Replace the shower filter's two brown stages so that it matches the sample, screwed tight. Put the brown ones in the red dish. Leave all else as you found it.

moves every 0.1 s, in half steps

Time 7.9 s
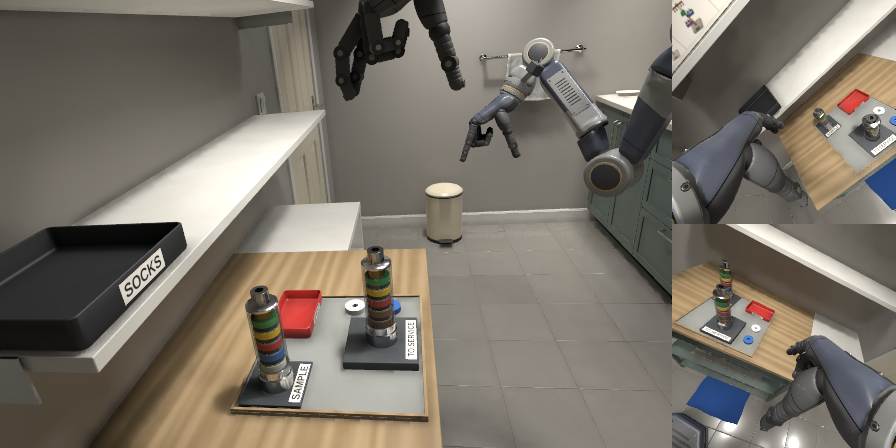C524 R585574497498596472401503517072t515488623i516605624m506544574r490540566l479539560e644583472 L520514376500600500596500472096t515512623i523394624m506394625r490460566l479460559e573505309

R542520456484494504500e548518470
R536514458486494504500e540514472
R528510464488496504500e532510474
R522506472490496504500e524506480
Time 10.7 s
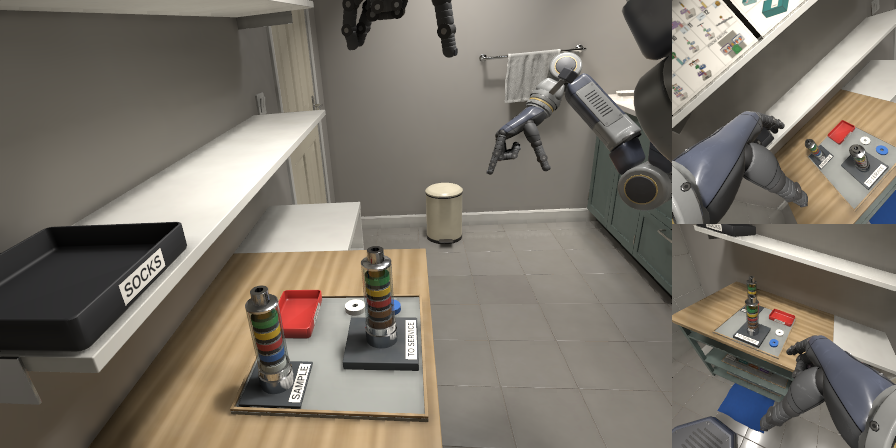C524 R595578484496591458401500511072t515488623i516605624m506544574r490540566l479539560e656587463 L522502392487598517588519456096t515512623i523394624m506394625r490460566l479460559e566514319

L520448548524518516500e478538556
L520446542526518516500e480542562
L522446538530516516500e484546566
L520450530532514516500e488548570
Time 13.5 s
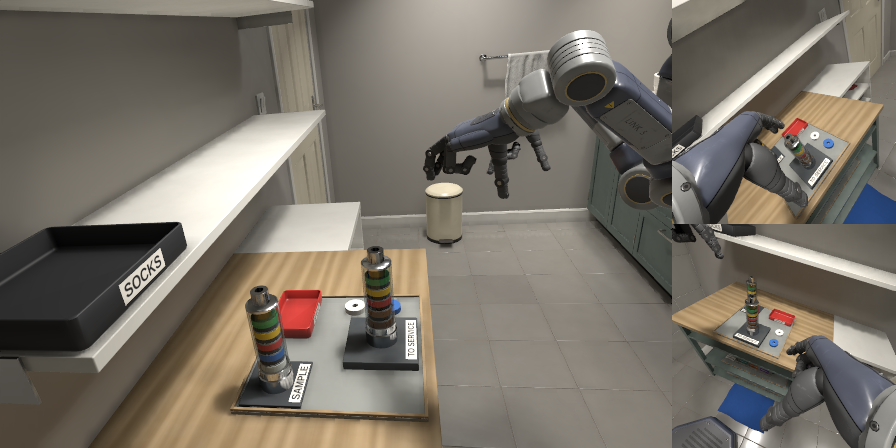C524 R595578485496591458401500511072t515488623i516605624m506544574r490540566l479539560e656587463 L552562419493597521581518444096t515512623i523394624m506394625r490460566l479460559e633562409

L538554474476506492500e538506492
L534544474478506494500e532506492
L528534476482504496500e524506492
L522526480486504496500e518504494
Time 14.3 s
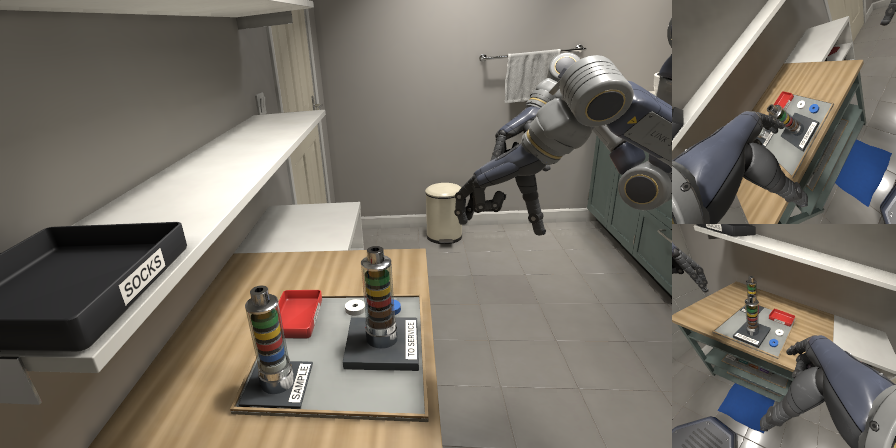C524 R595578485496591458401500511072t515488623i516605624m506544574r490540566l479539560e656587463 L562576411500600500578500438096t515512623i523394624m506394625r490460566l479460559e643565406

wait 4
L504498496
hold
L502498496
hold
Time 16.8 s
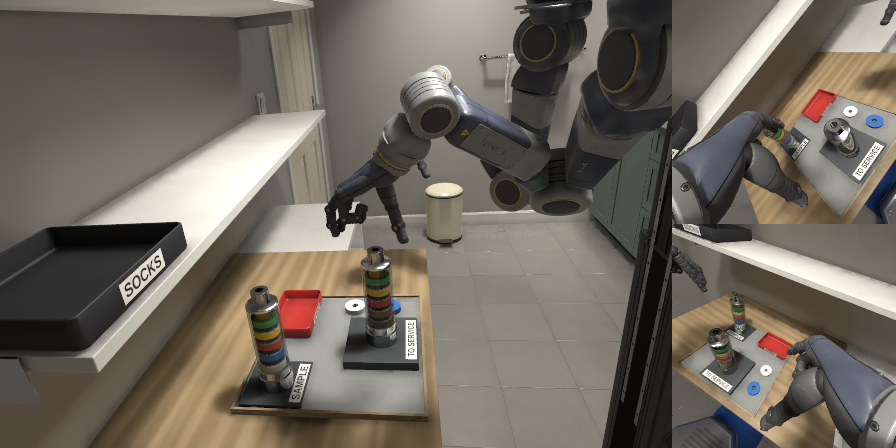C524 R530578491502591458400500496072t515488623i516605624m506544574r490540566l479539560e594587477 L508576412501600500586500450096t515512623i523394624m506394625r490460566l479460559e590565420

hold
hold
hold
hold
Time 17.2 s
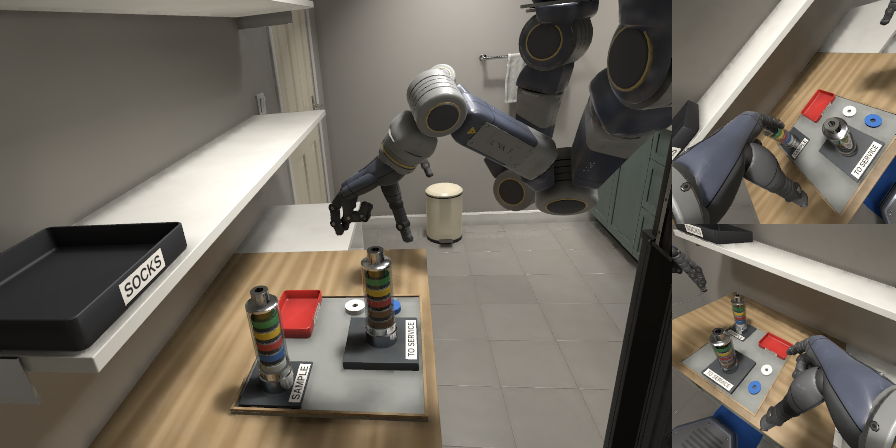C524 R532578490501591458400500497072t515488623i516605624m506544574r490540566l479539560e595587477 L510575412500600500586500450096t515512623i523394624m506394625r490460566l479460559e590565420

L494502500
hold
hold
hold
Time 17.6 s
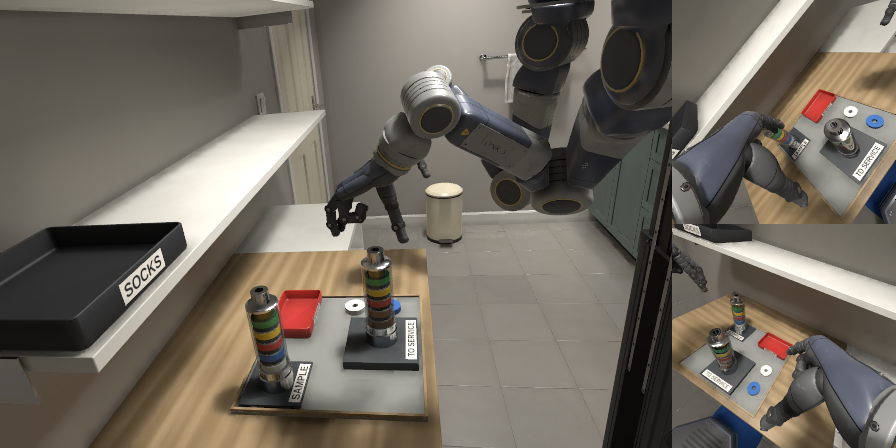C524 R531578490502591458400500496072t515488623i516605624m506544574r490540566l479539560e594587478 L509575412500600500586500450096t515512623i523394624m506394625r490460566l479460559e589565420

hold
R502508498t500507502i500493502 L502502502500506500500t500493501i501511501m500508500
R500522500t500512501i500489501 L500504508500512500500t500488501i501515501m500512500
R500542504500498500500t500511501i500488501 L502508514500520500500t500488501m500512500
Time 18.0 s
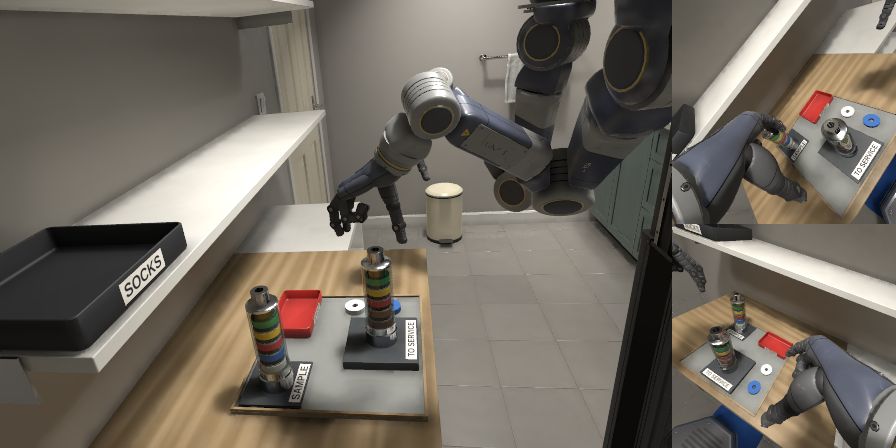C524 R531580490502590457400500496062t515494625i516599626m506544574r490540566l479539560e596587476 L509576413500600500584500446088t515506624i524405626m506401625r490460566l479460559e589565420

R502560506t500511500i500489500 L504510520500530500500t500494500i500504500m500505500
R504574508500498500500t500503500i500495500 L506512524500534500500t500495500i500501500m500505500
R506582508t500505500i500496500 L506514526502536500500t500492501i499504500r500500499
R506584510502498502500i500497500 L506514526502536500500t500498500i500501500
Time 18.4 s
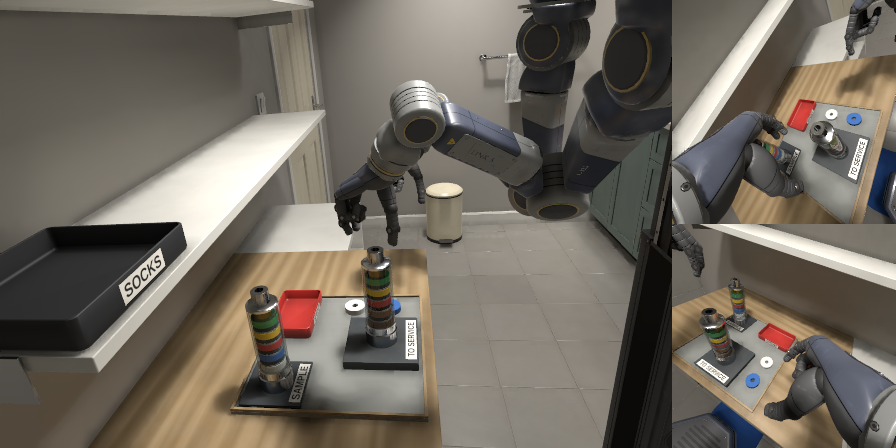C524 R532596493503590457400500495049t515503625i516589625m506544574r490540566l479539560e602588470 L510579419500600500568500427073t515497624i524410625m506409625r490460566l479460559e586566418

R504580510502498502500t500515500i500486500m500500498r500500498l500500498 L504514526500536502500e486500500
R502560506502498500500t500503500i500496500m501500500r500500499l500500499 L504514526500536502500
R502538502t500499500i500503500r500501500 L506514526500536500500
R502518500m500500501r500500501l500500501 L506514524500536500500
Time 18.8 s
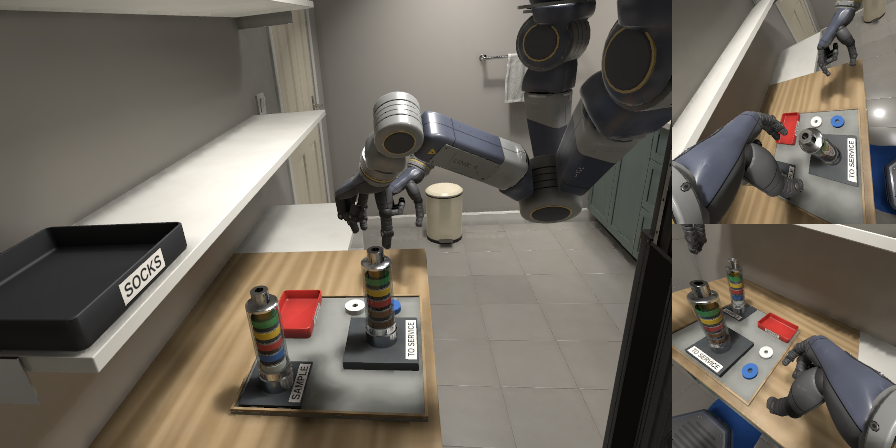C524 R532610494503591458400500493039t515509625i516583626m507544574r490540565l479539559e605588467 L510582425500600500545500411072t515497624i524410625m506410625r490460566l479460559e583567418

L506514524502536500500
R502498498 L504512526502536500500
L504512526500536500500e480494502
L506514526500536500500e482492504
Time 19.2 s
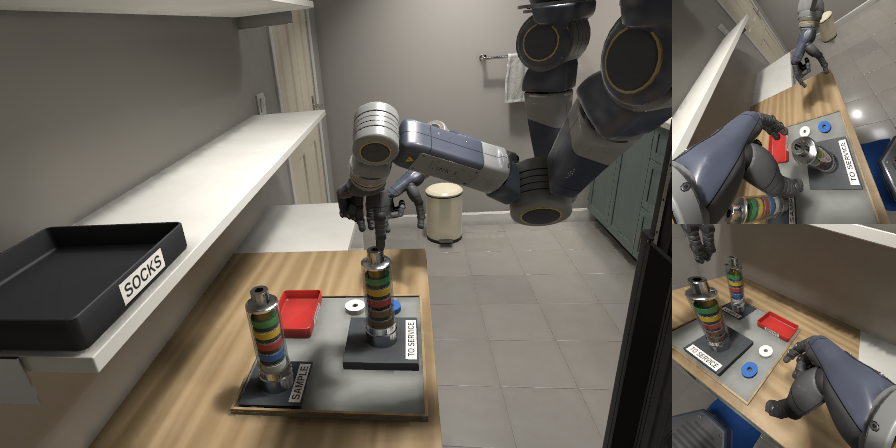C524 R532611495503591458400500493044t515507625i516587626m506544574r490540566l479539560e606587466 L511585431500600500518500402072t515497624i524410625m506410625r490460566l479460559e579567417

L506514524500536500500
L504510520500528500500
L504506512502518500500
L504502504502510500500
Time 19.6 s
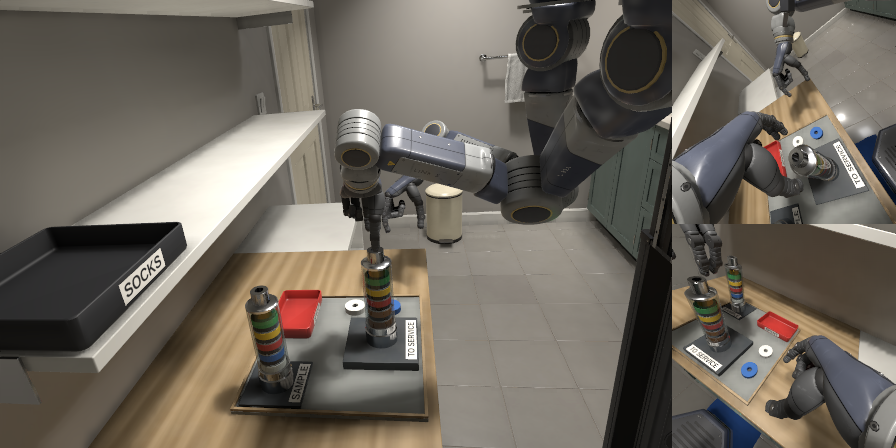C524 R532611495503591458400500493044t515507625i516587626m506544574r490540566l479539560e606587466 L511588436500600500496500400072t515497624i524410625m506410625r490460566l479460559e575566417

L502500500
hold
hold
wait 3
R500498496
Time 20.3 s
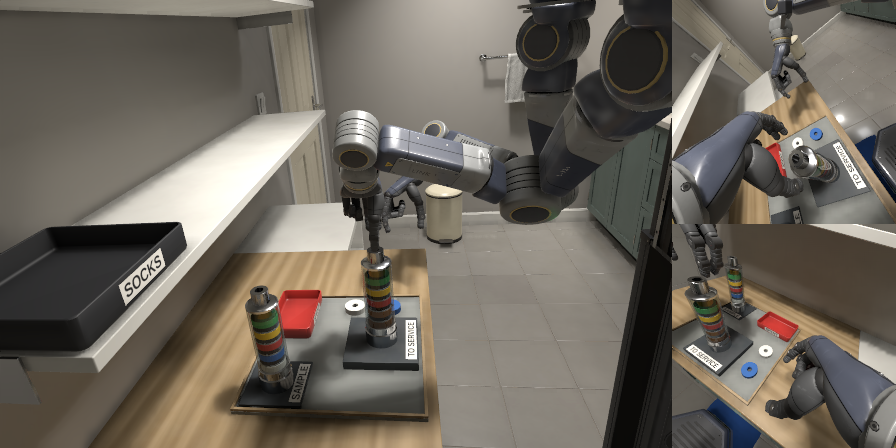C524 R532611495503591458400500493044t515507625i516587626m506544574r490540566l479539560e606587466 L511588437500600500495500400072t515497624i524410625m506410625r490460566l479460559e575566417

hold
hold
hold
L502506498t500496500i500501500m500502500
L502514498t500486500i499506500m500507499r500500498l500500499
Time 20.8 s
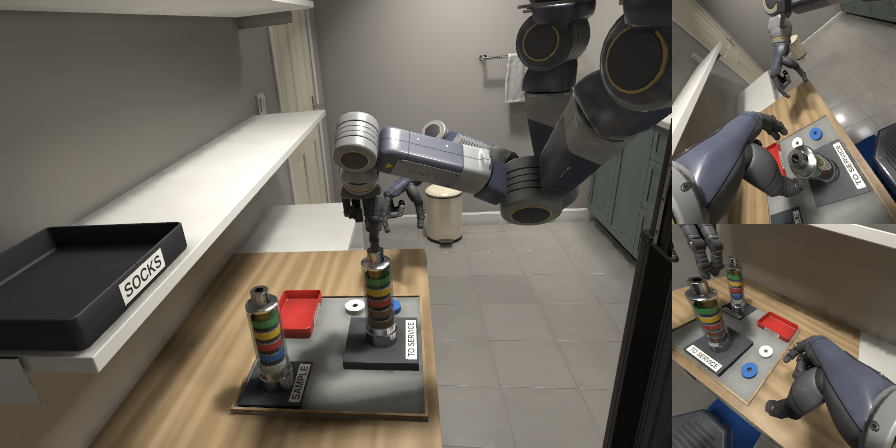C524 R532611494503591458400500493044t515507625i516587626m506544574r490540566l479539560e606587466 L511589437500600500495500400070t515495624i524411625m506411625r490460566l479460559e575566417

L502528496t500495500i500502500m500502500r499500500l500501500
L502540496t501485499i499509500m500508499r500500498l500500499
L502546498t500506500i500499500m500498501r500500501l500500501
L500548498e512512488
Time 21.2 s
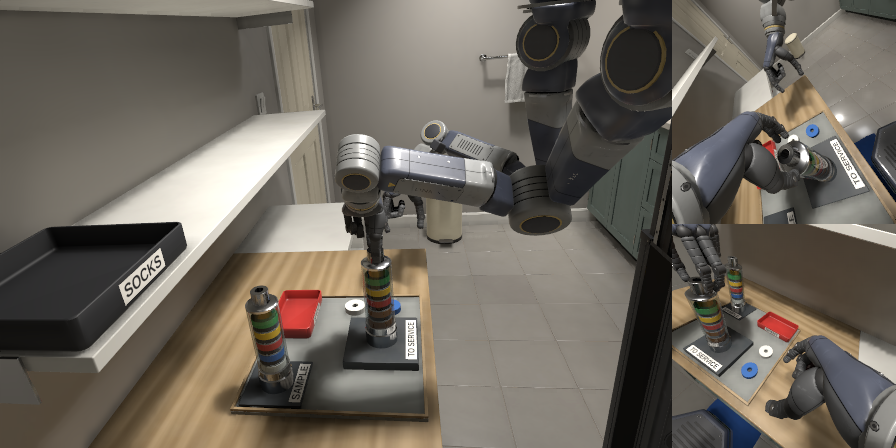C524 R532611494503591458400500493044t515507625i516587626m506544574r490540566l479539560e606587466 L511598437500600500495500400057t515487624i523416626m506415625r490460565l479461559e577569414

L500540498e510508492
L502530498t500496500i500505500m500505500
L502520498t500489500i500511500m500512500
L502512498i500504500m500505499r500500499l500500499
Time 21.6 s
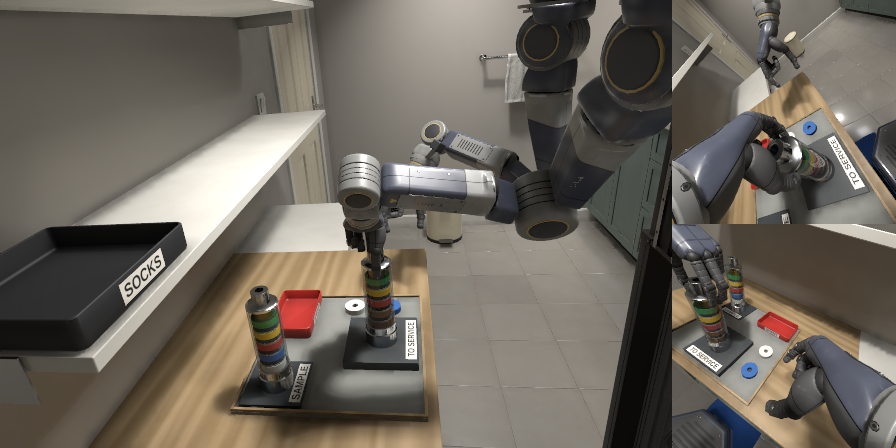C524 R532611494503591458400500493044t515507625i516587626m506544574r490540566l479539560e606587466 L511604437500600500495500400055t515488625i524419626m506419626r490460566l479461560e579571412

Lt501476496i499510499m500510497r500500497l500500497
Lt503461490i499517497m500516495
Lt504459488i499519497m500518495r500500497
Lt504458487i498522496m500521495r500500497l501499498
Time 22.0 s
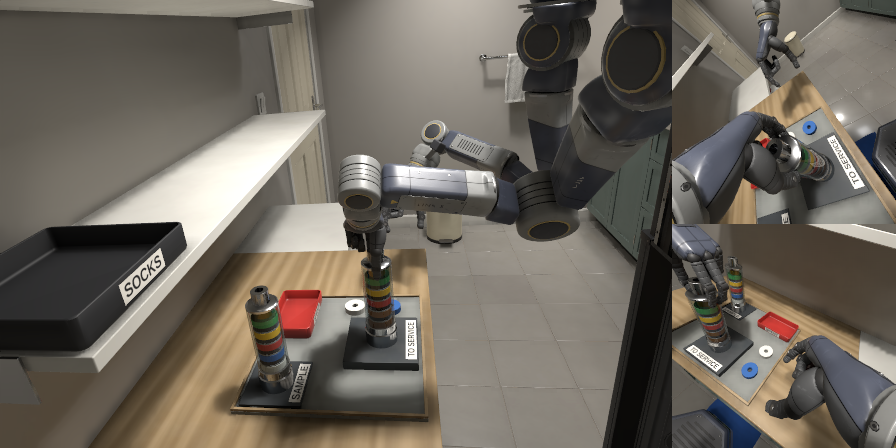C524 R532611494503591458400500493044t515507625i516587626m506544574r490540566l479539560e606587466 L511605436500600500495500400052t515486624i524419625m506419625r490460562l479461557e579571412

Ll501499498
Lr500500497l501499498
L502502498500494500500t503462488i498520496m500520495r500500497l500500498
L502502500500456500500t503464490i498519497m500518496l500500498
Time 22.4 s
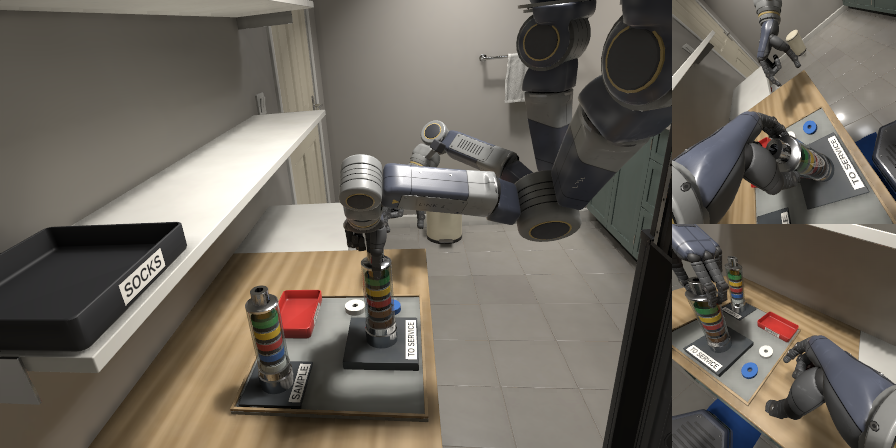C524 R532611494503591458400500493044t515507625i516587626m506544574r490540566l479539560e606587466 L511605437500600500501500400052t514486624i524420625m507419625r490460559l479460554e580571412

L502502500500416500500t503467492i498517497m499517496r500499498l500500498e582508496
L500502498500400500500t507469493i497514498m499515497r500499498l500499498e598498500
L500502498500396500500t509471494i497513498m499514497
L500502498500394500500t508473495i498512499r499499499e596468516
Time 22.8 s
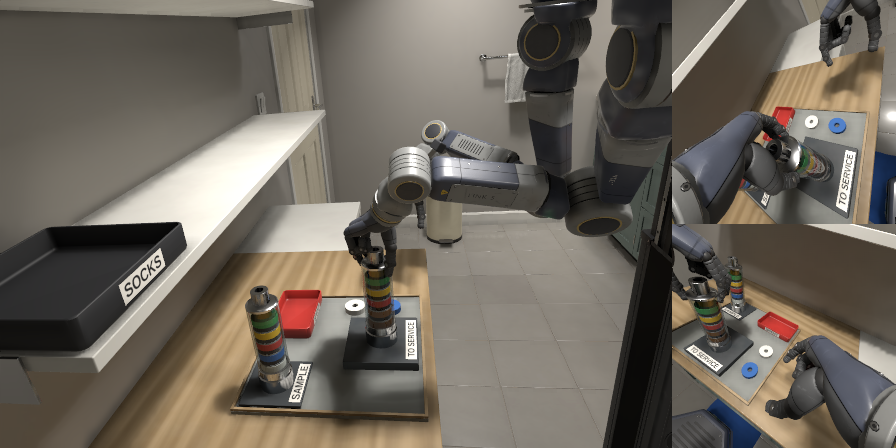C524 R532611494503591458400500493044t515507625i516587626m506544574r490540566l479539560e606587466 L511605437500600500569500427052t515487624i524420625m506419625r490459557l478459552e599571411

L500502498500396500500m500513497l500499499
L502502498500402500500t503469493i498515498m500514497r499499499
L502502498498406500500t502465491i498517497m500515496r500498499
L502504498498410500500t502463490i498518497m500517496
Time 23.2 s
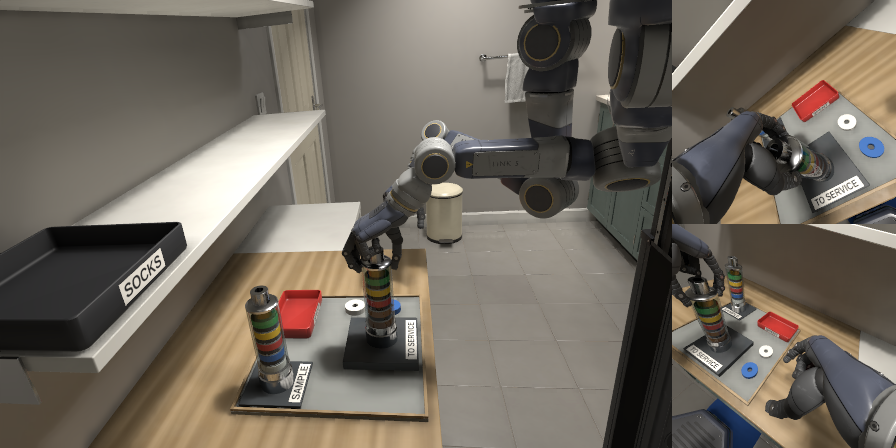C524 R532611494503591458400500493044t515507625i516587626m506544574r490540566l479539560e606587467 L511604437501600500600499492052t516487624i524420625m506419625r490457556l478458551e613558420

L502504498500412500500t502462490i498519497
L502502498500412500500
L502502498498406500500
L500502498498402500500t504464490i498518497
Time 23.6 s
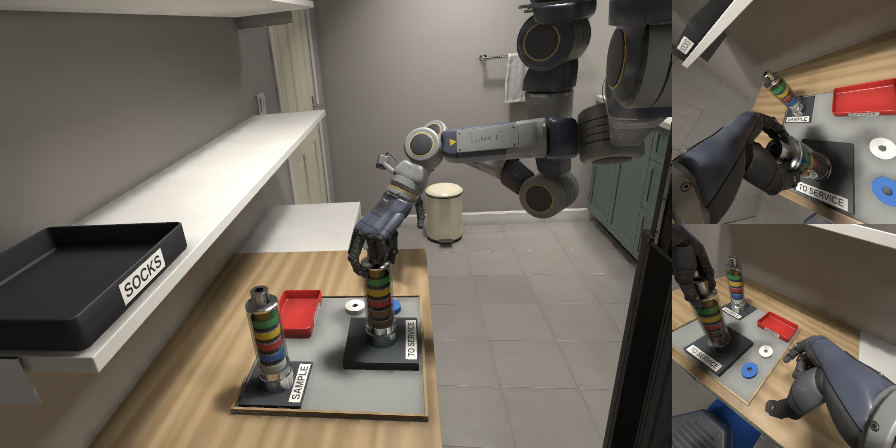C524 R532611494503591458400500493044t515507625i516587626m506544574r490540566l479539560e606587466 L511604437500600500582500557052t515486624i524420625m506419625r490457556l478458551e611549428

L500502496500398500500
L500502496500396500500t504465491i498517497m500516496e410466536
L500502496500396500500
L500502496500396500500t504466492m500516497
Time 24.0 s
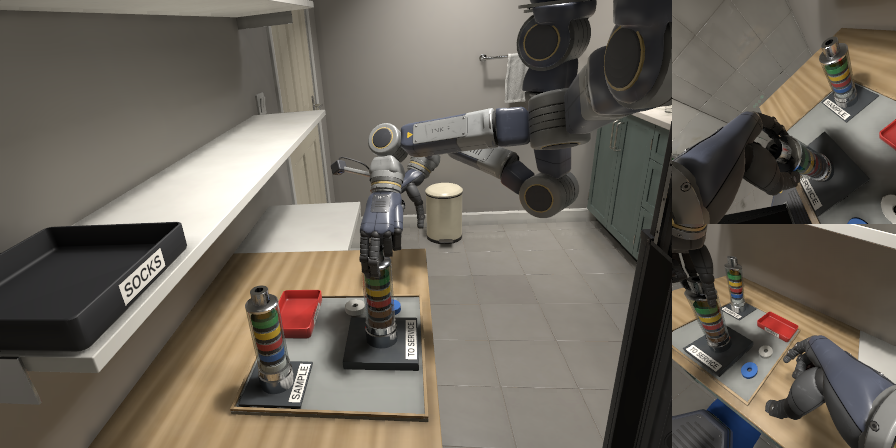C524 R532611494503591458400500493044t515507625i516587626m506544574r490540566l479539560e606587466 L511604437499600500519500598052t515486624i523420625m506419625r490457556l478458551e592542435

L500502496502396498500e386460512
L500502494502396498500t504467492i499516498m500515497
L500502494500394500500
L500500496500408500500t502478496i499510499m500510498e412472486
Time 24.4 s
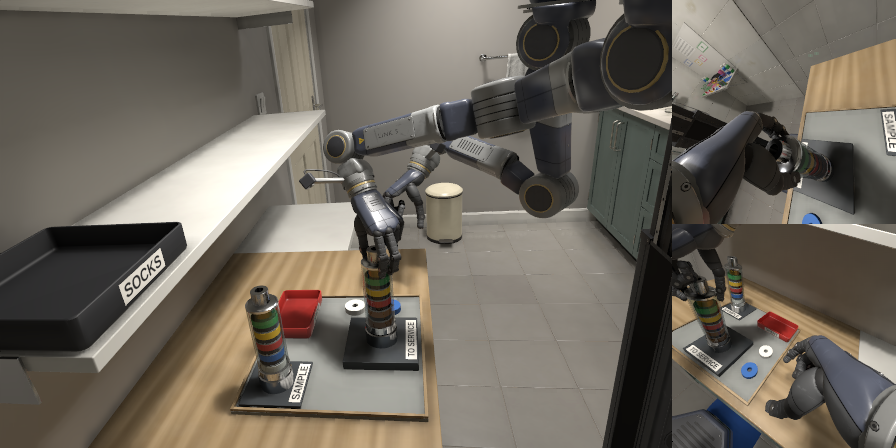C524 R532611494503591458400500493044t515507625i516587626m506544574r490540566l479539560e606587466 L511604437500600500444500583052t515486624i524420625m506419625r490457556l478458551e569535435

L500500494500448500500t501495500i499502500m500503500
Lt500501500i499499500m500499500
Lt501502500i500498500m500498500
Lt501503500i500496500m500497500
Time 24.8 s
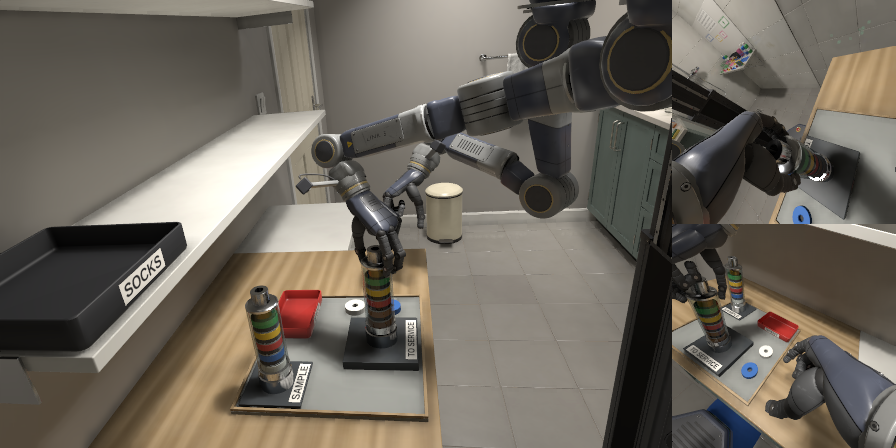C524 R532611494503591458400500493044t515507625i516587626m506544574r490540566l479539560e606587466 L511604437500600500433500575057t514489624i524418625m506417625r490457556l478458551e564533434

Lt501505500i500495500m500495500r500501501l500500501
Lt501506500r500502504l501502503
Lt500503500i500499500m500499500r500501503l501503504
L502498498502502500500t500499500r500501506l500501503
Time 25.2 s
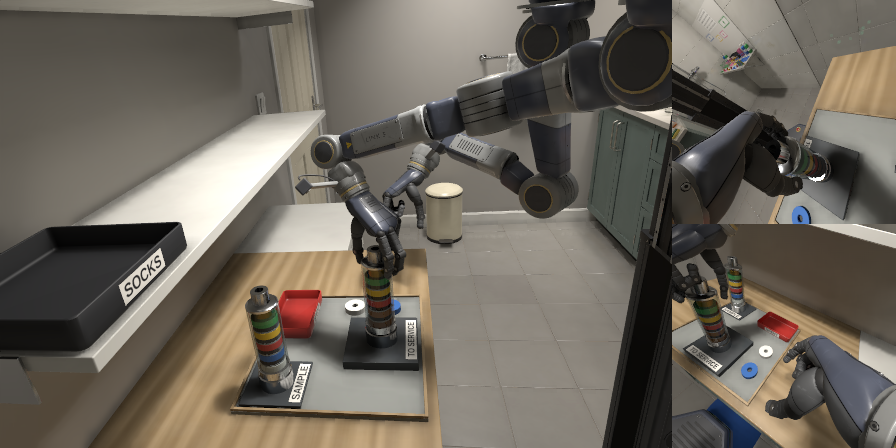C524 R532611494503591458400500493044t515507625i516587626m506544574r490540566l479539560e606587466 L511605436500600500433500575066t515494624i524414625m506413625r490458559l479460554e563533434

L504500498502534500500t500498500l500501502
L504500498500578500500r500500502l500500502e568520512
L504498500500602500500r500500502
L504498500500608500500r500500502l500500502e608536502
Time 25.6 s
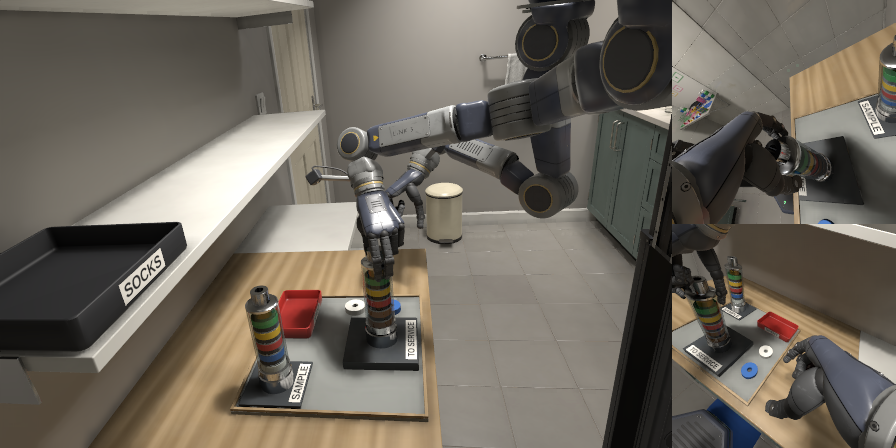C524 R532611494503591458400500493044t515507625i516587626m506544574r490540566l479539560e606587466 L511605437500600501487499599064t515493624i524414625m506414625r490459563l478460556e577537436

L502498498500608502500
L502498496500608502500r500500502l500500502e612540480
L502500498498610502500l501500502
L502500498498610500500r500501501e592532464
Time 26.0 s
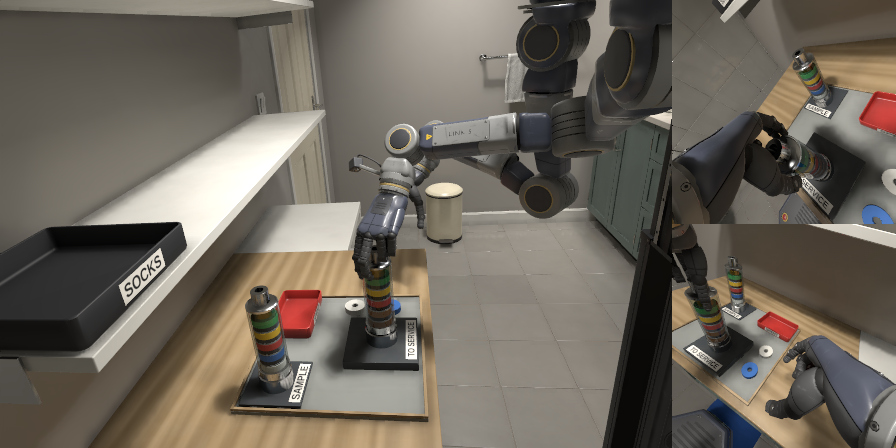C524 R532611494503591458400500493044t515507625i516587626m506544574r490540566l479539560e606588466 L511605437500600500565500576064t515493624i524414625m506414625r490459565l478460559e601546432

L502500498500604500500r500501501
L502500498500596500500
L502500496500590502500e534532466
L502498496500586502500e516544464
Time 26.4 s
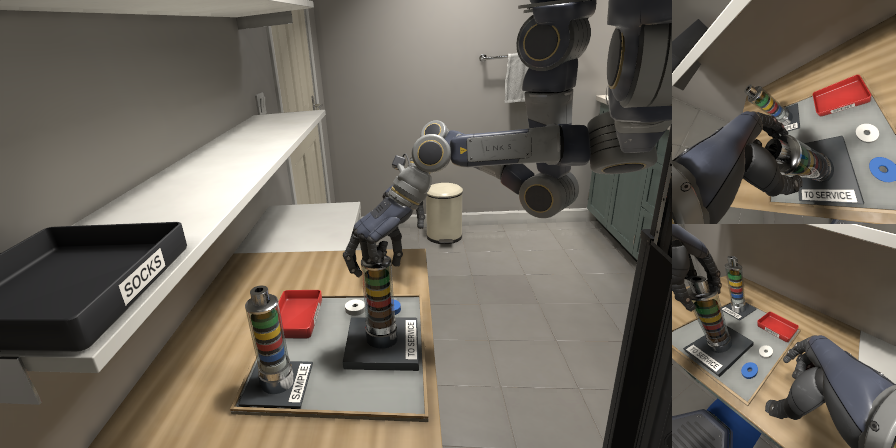C524 R532611494503591458400500493044t515507625i516587626m506544574r490540566l479539560e606587466 L511605436500600500599500514064t515493624i524414625m506414625r490460566l479460559e614552424

L502498496500584500500
L502500498500588500500
L502500500500592502500
L502498500500598500500
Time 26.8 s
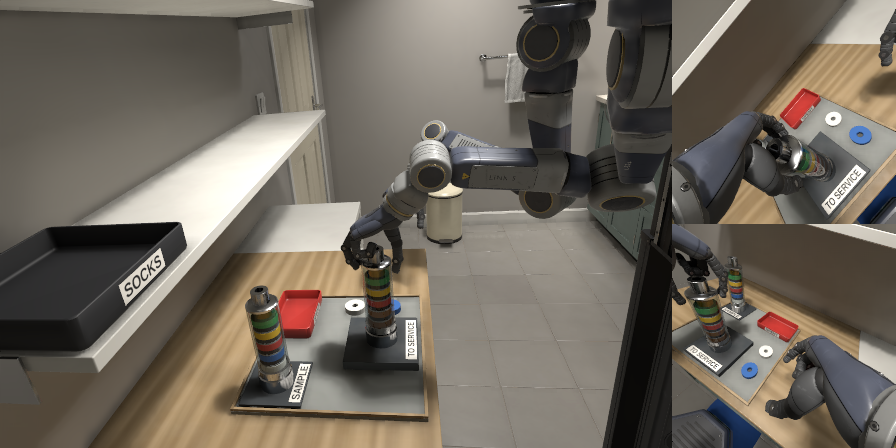C524 R532611494503591458400500493044t515507625i516587626m506544574r490540566l479539560e606588466 L511604436499600499586500448064t515493624i524414625m506414625r490460566l479460559e610564416

L502500500500604498500
L502502500502608498500
L504502498502610498500e394514494
L504502496500612498500
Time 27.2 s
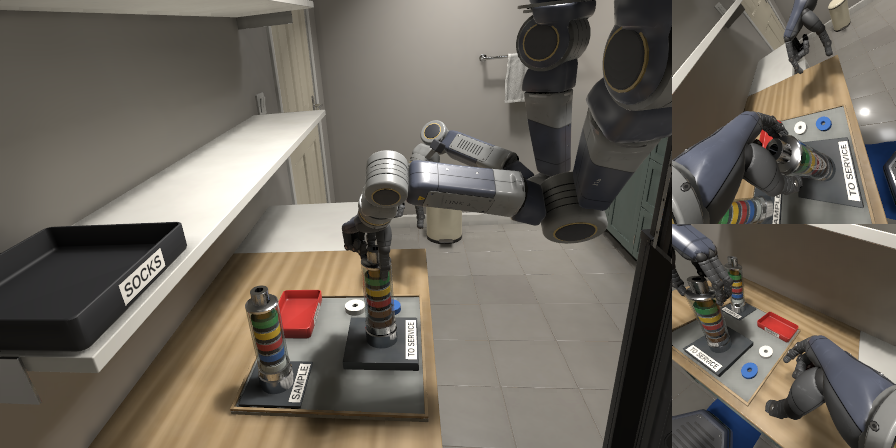C524 R532611494503591458400500493044t515507625i516587626m506544574r490540566l479539560e606587466 L511604437499600499520500402064t515493624i524414625m506414625r490460566l479460559e589573411

L504500498500610498500e392484508
L502500496500588498500t500492500i500507500m500508500
L502498496502544498500t500496500i500502500m500502500
Lt500483499i500508500m500507499r500500498l500500499
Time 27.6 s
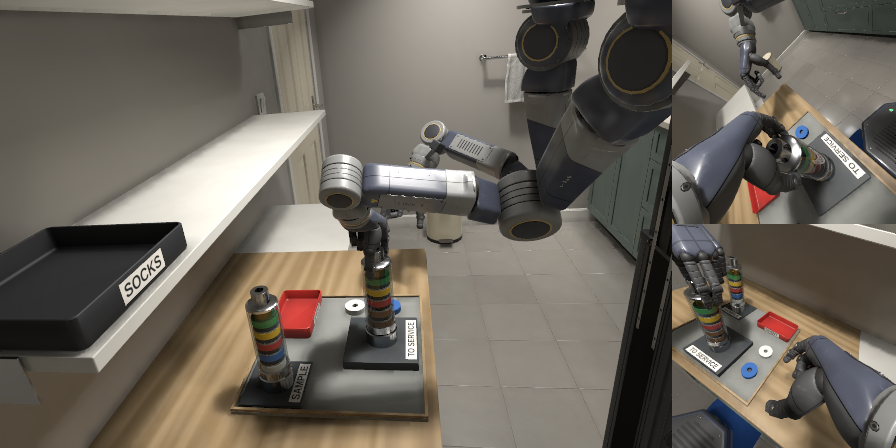C524 R532611494503591458400500493044t515507625i516587626m506544574r490540566l479539560e606587466 L511605437500600500469500405057t515489624i524417625m506418625r490460566l479460559e573570411

Lt502470494i499514498m500513497r500500497l500500497
L504498498500478500500t503459489i498521497m500520495
L504498500500434500500r500500497e558512500
L504498500500402500500t505459487i498523496m499522494r500500497l501499498
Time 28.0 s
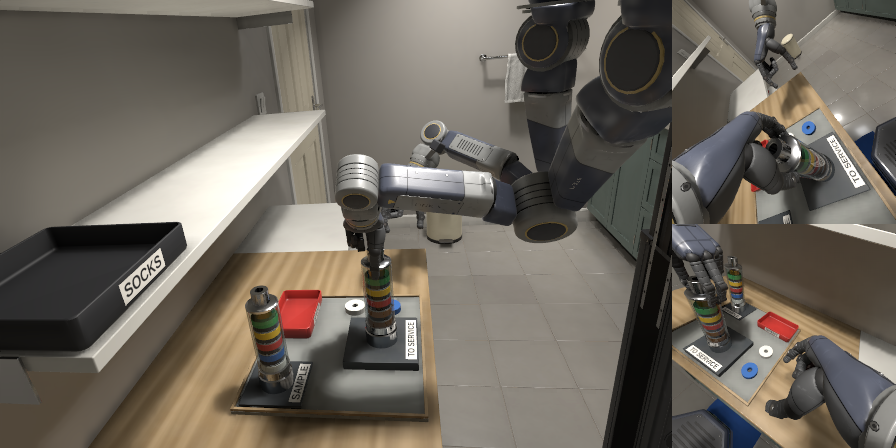C524 R532611494503591458400500493044t515507625i516587626m506544574r490540566l479539560e606587466 L511605437500600500502500400052t514486624i524419625m506420625r490460562l479460556e579572411

L504498498500392500500m499521494l501499498e602508494
L502498500500390500500t506460487i498522496r500500497l501499498
L502498500500388500500t505462489i498521496m500519495l500500498e602480508
L502498498500390500500t505465491i499519497m500517496r500499497l500500498
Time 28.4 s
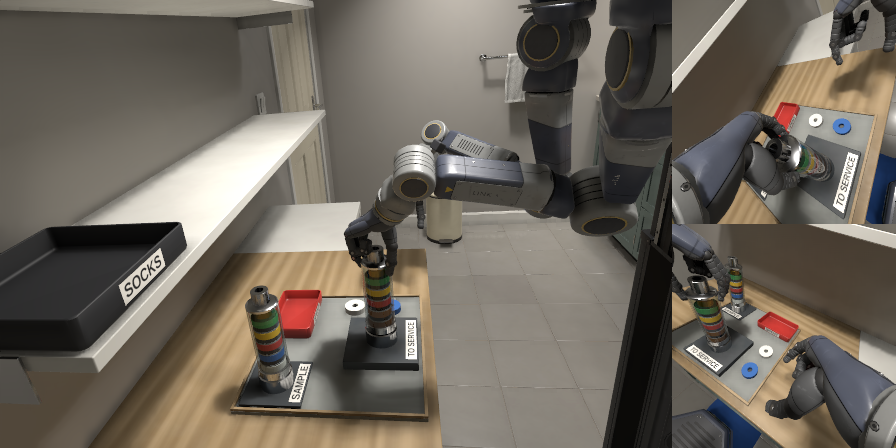C524 R532611494503591458400500493044t515507625i516587626m506544574r490540566l479539560e606587466 L511604436501600500576500434052t514486624i524419625m506420625r490460559l479459554e601571411

L502500498500396500500t504468492i499517497m500516496l500500498e580438540
L502500498500400500500t504471494i499516498m500514497r500499498l500499498
L502500500498406500500t503473494i498514498m500513497
L502500500498410500500t503474495r499499499
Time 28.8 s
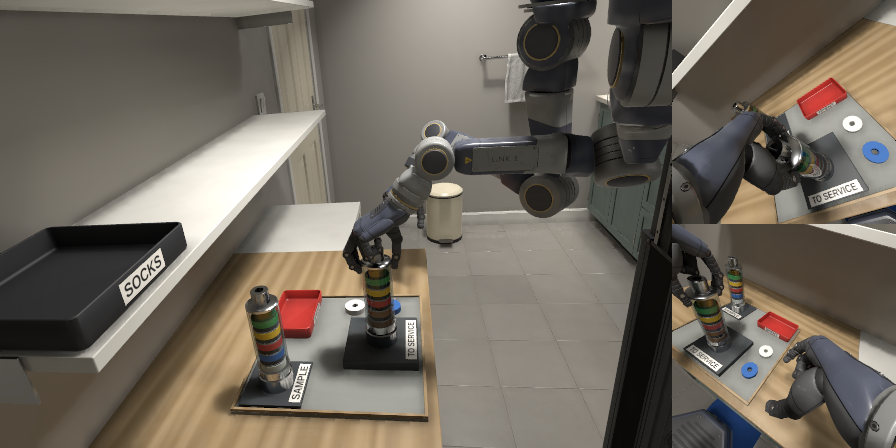C524 R532611494503591458400500493044t515507625i516587626m506544574r490540566l479539560e606587466 L511604436501600500600499494052t515486624i524419625m506420625r490459557l478459552e614556421

L502500500500412500500m500512497
L502500500500410500500t504471494i499516498m500514497r499499499
L502500500498406500500t504467492i499517497m500515496r500499499
L500498498498398500500t504465491i498518497m500516496r500498499
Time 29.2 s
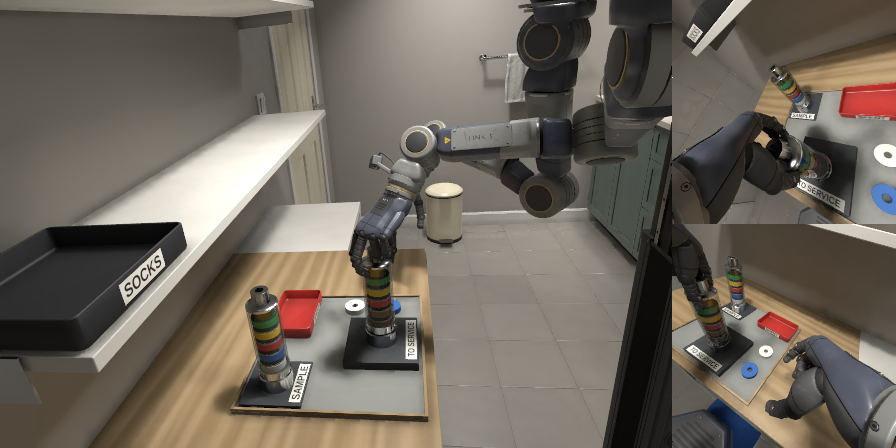C524 R532611494503591458400500493044t515507625i516587626m506544574r490540566l479539560e606587466 L512604437500600500575500566052t515486624i524419625m506420625r490458556l478458551e609549428

L500498498500392500500t505464491i498519497m499517496
L500498498500390500500e396458538
L498498496500390500500
R502498496 L498498496500390500500
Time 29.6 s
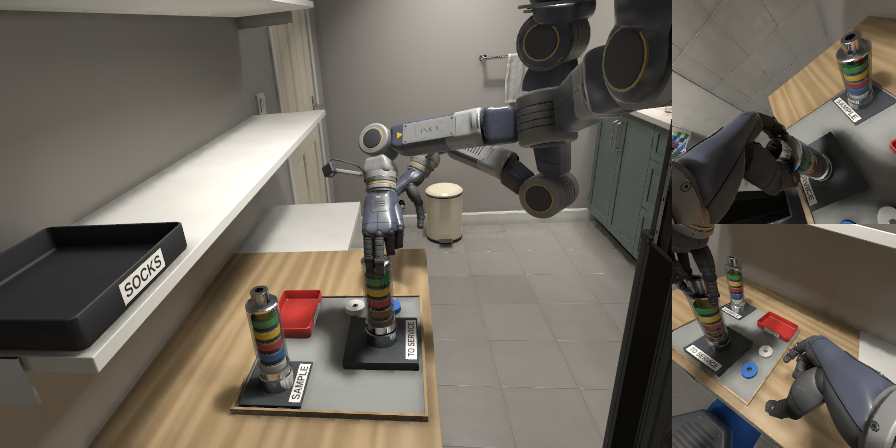C524 R532611494503591458400500493044t515507625i516587626m506544574r490540566l479539560e606587466 L512604437500600500501500600052t515487624i524419625m505420625r490457556l478458551e588541435

L498498496500388500500t504465491i498518497m500516496e380456502
L498498496500388500500
L498498496500408500500t502479497i499510499m500509498
L500498494500452500500t501496500i500502500m500502500
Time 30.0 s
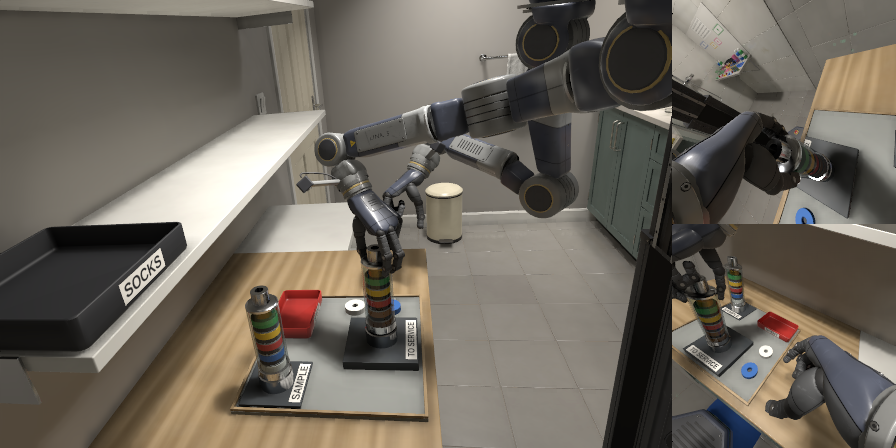C524 R532611494503591458400500493044t515507625i516587626m506544574r490540566l479539560e606587466 L511604437500600500435500576053t514487624i523419625m505420625r490457556l478458551e565534434

Lt501501500i501499500m500499500
L500498496t501502500i500497500m500498500
L500498496500498500500t502503500i500496500m500497500
Lt502507500i500494500m500494500r500501501l500501501
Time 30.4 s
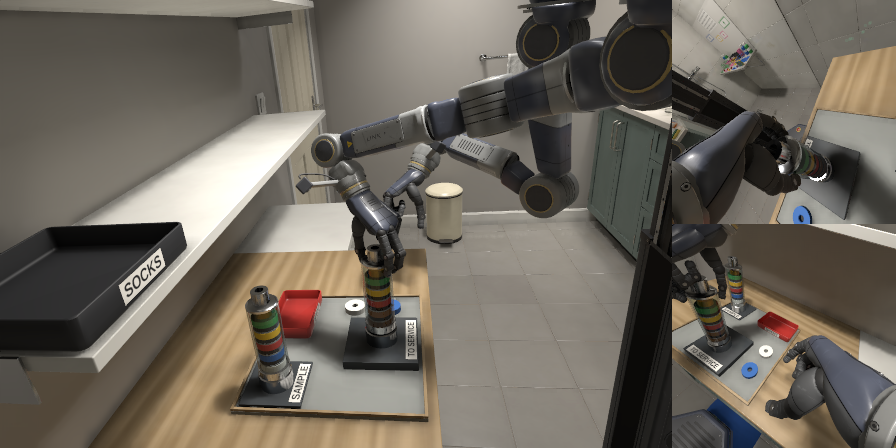C524 R532611494503591458400500493044t515507625i516587626m506544574r490540566l479539560e606587466 L511604437500600499433500574060t515491624i523416625m505417625r490457556l478458551e564534434

Lt501505500i500497500r500500503l500501504
L502500498502518500500t500502500i500499500m501498500r500501504l500501503
L502500498502560500500t500499500i500501500r500503505l501501506e548510512
L504498498500594502500t500498500r500502506l501501504
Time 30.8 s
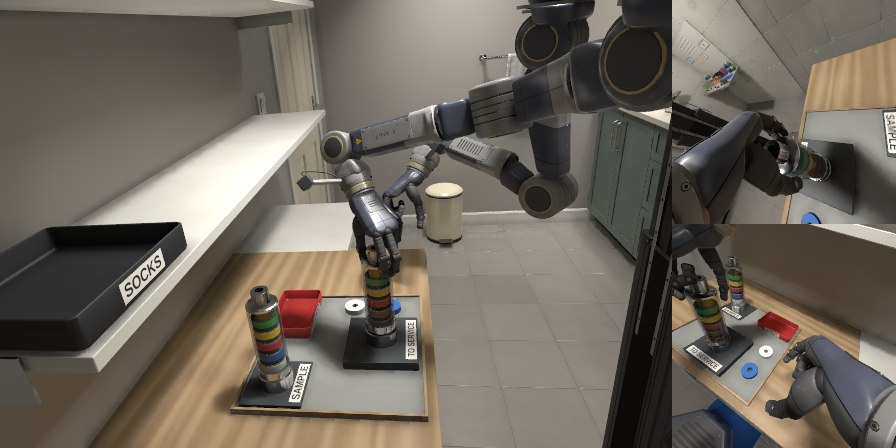C524 R532611494503591458400500493044t515507625i516587626m506544574r490540566l479539560e606587466 L511604436500600501458499591066t515494624i524414625m506414625r490459561l478460556e569535435

L506498500498608502500r500500504l501501504e608536506
L504498500498610500500r500499503l500500502
L502498498500610500500r500500502l500500501e608540484
L500500496500610500500
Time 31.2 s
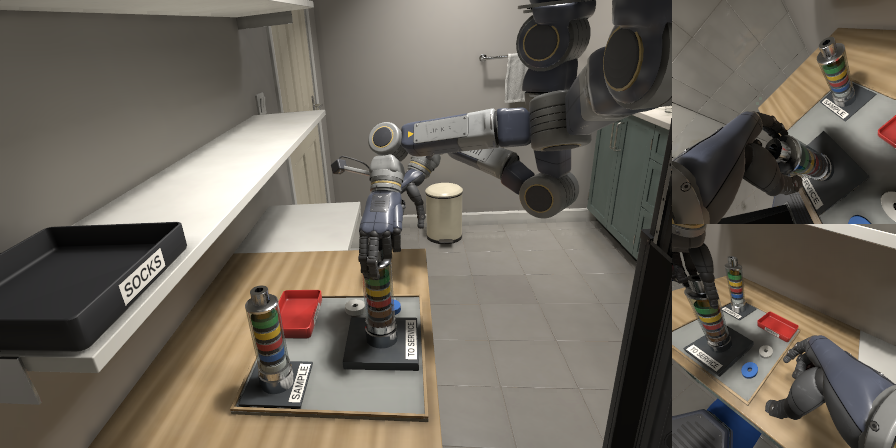C524 R532611494503591458400500493044t515507625i516587626m506544574r490540566l479539560e606587466 L511604437501600501540499592064t515493624i524414625m506414625r490459565l478461559e593543434

L502500496500610502500e598538464
L502500498500606502500
L504500498500598500500
L504500498500592500500
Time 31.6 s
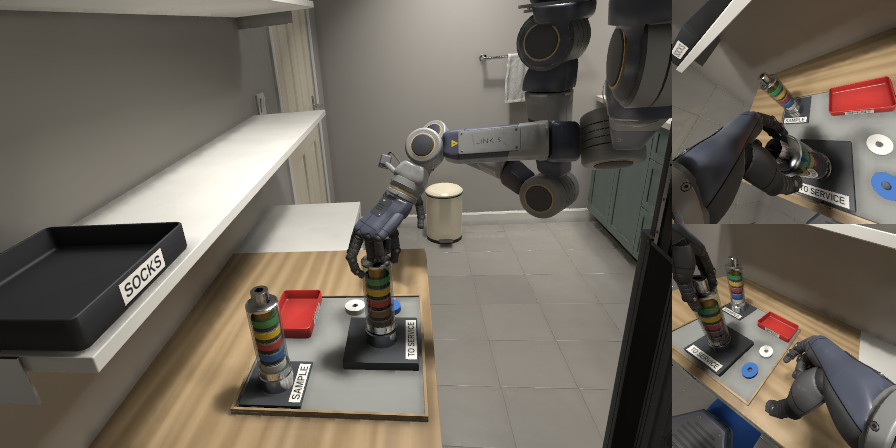C524 R532611494503591458400500493044t515507625i516587626m506544574r490540566l479539560e606587466 L512604437501600501593499536064t515493624i524414625m506414625r490459566l478461559e611550426

L502498498500590502500e522542462
L500498496500588502500
L500498496500588502500
L502500498500592500500
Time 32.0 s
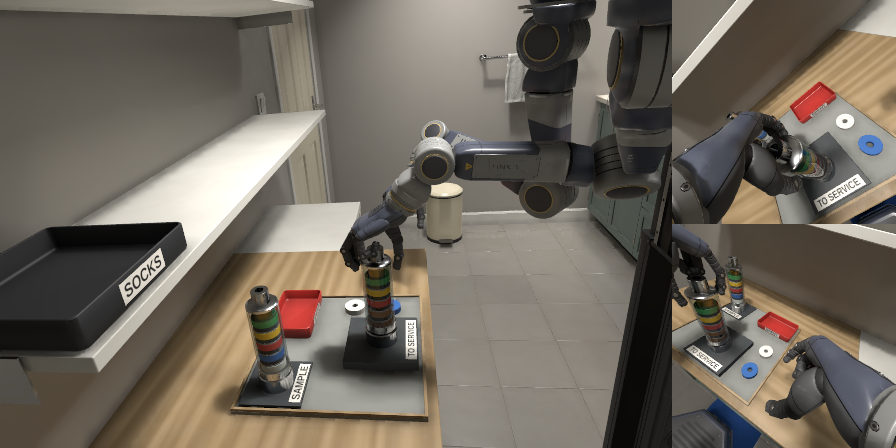C524 R532611494503591458400500493044t515507625i516587626m506544574r490540566l479539560e606588466 L511604436500600500595500470064t515493624i524414625m506414625r490459566l478461559e613560418

L502500500500598500500
L502500500500604500500
L504500500500608500500
L504502498500610498500e396518492
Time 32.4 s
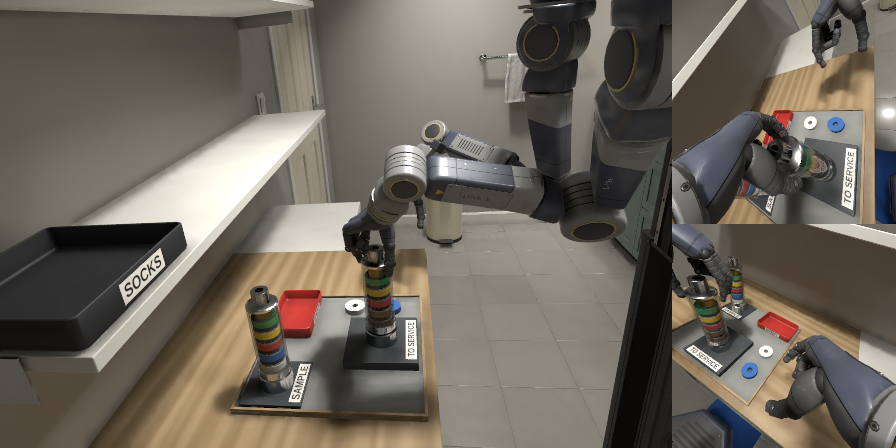C524 R532611494503591458400500493044t515507625i516587626m506544574r490540566l479539560e606588466 L511604437499600499546500411064t515493624i524414625m506414625r490459566l478461559e596573410

L504502498500610496500
L504500498502610498500e392486510
L502500496502598498500t500495500i500505500m500505500
L502498496500558498500t500494500i500507500m500507500
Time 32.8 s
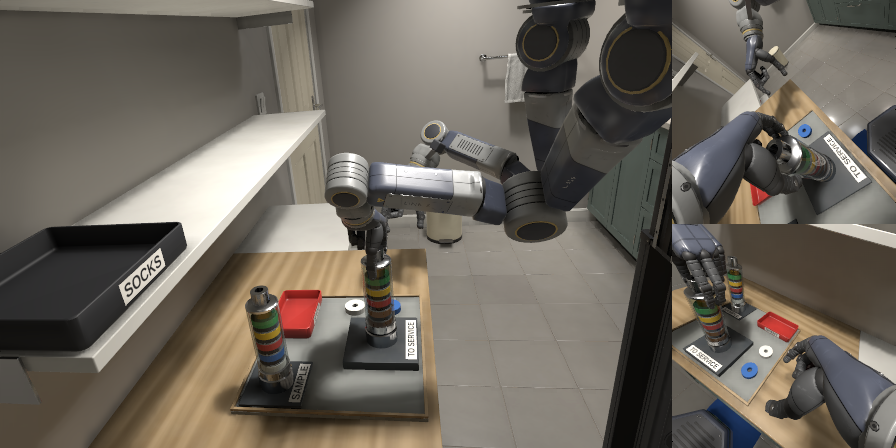C524 R532611494503591458400500493044t515507625i516587626m506544574r490540566l479539560e606587466 L511604437500600500473500404060t515491624i524416625m506416625r490459566l478461559e575571411

Lt500489500r500500499
Lt501475496i499512499m500511498r500500497l501500498
L504500496500488500500t502461490i499519497m499517495
L504500498500448500500t503460489i498520497m499519495r500500497l501500497e546508500
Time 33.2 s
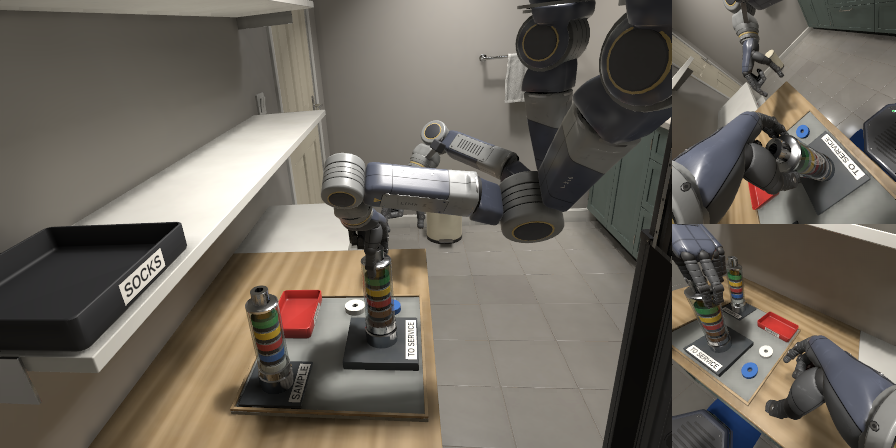C524 R532611494503591458400500493044t515507625i516587626m506544574r490540566l479539560e606587466 L511604437500600500478500402053t514486624i524419625m506419625r490459563l479461557e573571411

L504498500500408500500t505459488i498523496m499522494r500500497
L504498500500394500500t505459487m500522494l500500498e600514492
L502500498500390500500r500500497l500500498e604504496
L502500498500390500500t505461488i498521496m500520494l500499498
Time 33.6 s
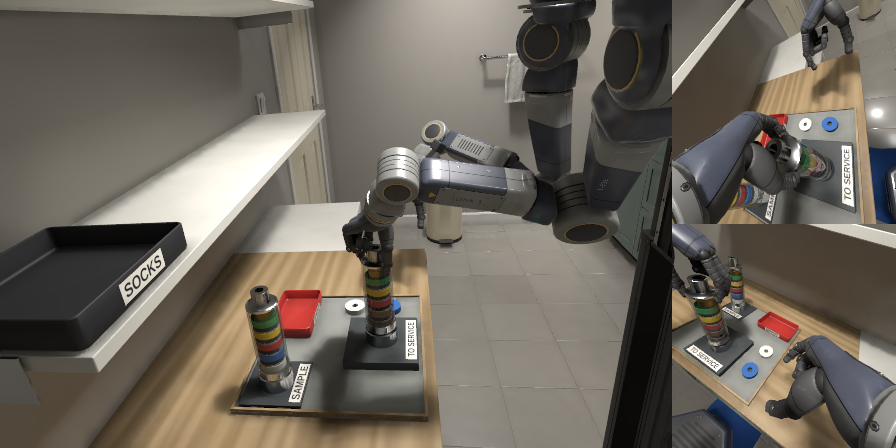C524 R532611494503591458400500493044t515507625i516587626m506544574r490540566l479539560e606587466 L511604436500600500555499417052t514486624i524420625m506419625r490460560l479460555e593573410

L502498498500392500500t504464490i498519497m500519495r500499497l500499498e596470514
L502500498500394500500t504467492i498518497m500517496l500499498
L502500498500398500500t503470494i498516498m500515497r500499498l500499498
L502500498498404500500t503472494i498515498l500499498
